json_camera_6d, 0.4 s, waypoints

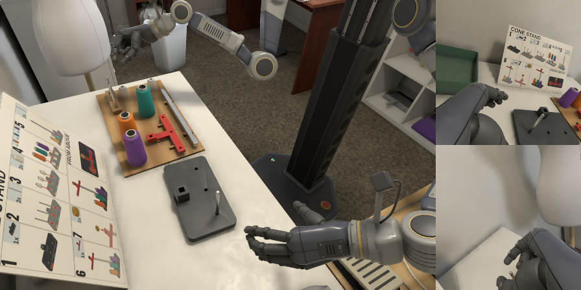R -300 -261 875, -43 90 -10, -86 -37 36, 10, tips 15 29 124, 16 64 125, 6 44 74, -10 40 66, -21 39 60. L 110 142 551, -45 -12 89, 85 -36 38, 96, tips 15 12 123, 21 -106 124, 4 -106 125, -13 -107 122, -28 -104 102. Base. Camera 663, 3 -69 -72
{"right": {"position": [-0.300, -0.261, 0.875], "rotation": [-0.286, -0.241, -0.927, -0.857, -0.368, 0.360], "gripper": 0.010, "thumb": [0.015, 0.029, 0.124], "index": [0.016, 0.064, 0.125], "middle": [0.006, 0.044, 0.074], "ring": [-0.010, 0.040, 0.066], "little": [-0.021, 0.039, 0.060]}, "left": {"position": [0.110, 0.142, 0.551], "rotation": [-0.272, -0.926, -0.263, 0.851, -0.359, 0.383], "gripper": 0.096, "thumb": [0.015, 0.012, 0.123], "index": [0.021, -0.106, 0.124], "middle": [0.004, -0.106, 0.125], "ring": [-0.013, -0.107, 0.122], "little": [-0.028, -0.104, 0.102]}, "base": [0.000, 0.000, 0.000]}

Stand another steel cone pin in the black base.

{"right": {"position": [-0.342, -0.271, 0.944], "rotation": [-0.349, -0.224, -0.910, -0.780, -0.468, 0.415], "gripper": 0.010, "thumb": [0.015, 0.029, 0.125], "index": [0.015, 0.065, 0.126], "middle": [0.006, 0.043, 0.074], "ring": [-0.010, 0.040, 0.066], "little": [-0.021, 0.039, 0.060]}, "left": {"position": [0.110, 0.142, 0.551], "rotation": [-0.272, -0.926, -0.262, 0.851, -0.359, 0.383], "gripper": 0.096, "thumb": [0.015, 0.012, 0.123], "index": [0.021, -0.106, 0.124], "middle": [0.004, -0.106, 0.125], "ring": [-0.013, -0.107, 0.122], "little": [-0.028, -0.104, 0.102]}, "base": [0.000, 0.000, 0.000]}
